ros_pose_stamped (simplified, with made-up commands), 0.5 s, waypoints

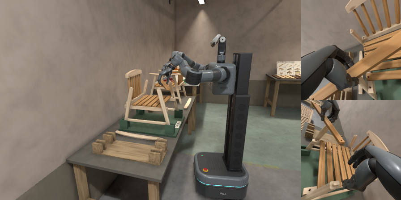R 501 -222 460, 7 9 -99, 70 70 11, 45, tips 16 16 124, 26 78 125, 6 77 124, -15 78 121. L 516 104 427, 1 0 -100, -97 -24 -1, 31, tips 17 -22 124, 26 -69 125, 6 -70 124, -15 -70 121. Base. Camera 393 1573 703, 16 -95 -27, -99 -15 -4
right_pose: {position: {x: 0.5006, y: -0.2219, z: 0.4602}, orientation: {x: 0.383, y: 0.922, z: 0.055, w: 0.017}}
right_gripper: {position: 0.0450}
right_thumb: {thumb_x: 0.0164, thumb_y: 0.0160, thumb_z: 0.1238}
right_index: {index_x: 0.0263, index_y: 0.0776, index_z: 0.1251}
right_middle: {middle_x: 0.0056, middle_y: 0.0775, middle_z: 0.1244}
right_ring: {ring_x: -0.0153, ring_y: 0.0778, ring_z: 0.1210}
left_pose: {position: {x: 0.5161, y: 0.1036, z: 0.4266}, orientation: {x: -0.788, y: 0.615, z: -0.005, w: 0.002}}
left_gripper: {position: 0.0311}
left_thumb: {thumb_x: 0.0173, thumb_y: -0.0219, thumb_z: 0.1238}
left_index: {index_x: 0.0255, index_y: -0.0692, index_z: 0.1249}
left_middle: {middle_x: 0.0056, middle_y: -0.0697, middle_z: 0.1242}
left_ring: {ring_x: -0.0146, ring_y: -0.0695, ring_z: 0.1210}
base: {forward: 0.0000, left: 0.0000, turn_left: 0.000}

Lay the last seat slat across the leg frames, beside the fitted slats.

right_pose: {position: {x: 0.5008, y: -0.2219, z: 0.4600}, orientation: {x: 0.383, y: 0.922, z: 0.055, w: 0.016}}
right_gripper: {position: 0.0452}
right_thumb: {thumb_x: 0.0164, thumb_y: 0.0152, thumb_z: 0.1230}
right_index: {index_x: 0.0266, index_y: 0.0772, index_z: 0.1251}
right_ring: {ring_x: -0.0157, ring_y: 0.0776, ring_z: 0.1210}
left_pose: {position: {x: 0.4840, y: 0.0190, z: 0.3599}, orientation: {x: -0.712, y: 0.703, z: -0.003, w: 0.001}}
left_gripper: {position: 0.0167}
left_thumb: {thumb_x: 0.0182, thumb_y: -0.0382, thumb_z: 0.1205}
left_index: {index_x: 0.0246, index_y: -0.0606, index_z: 0.1222}
left_middle: {middle_x: 0.0056, middle_y: -0.0659, middle_z: 0.1239}
left_ring: {ring_x: -0.0146, ring_y: -0.0666, ring_z: 0.1202}
